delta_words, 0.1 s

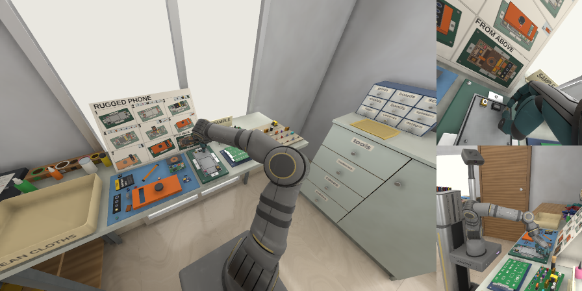R -71 482 561, 1 100 -1, -1 1 100, 3, tips 14 28 90, 15 49 92, 5 36 58. Base. Camera 1352, 0 63 78, 100 0 0

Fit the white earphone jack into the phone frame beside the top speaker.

R up 2 close 3t500502499i500498499m500500500 B500500500
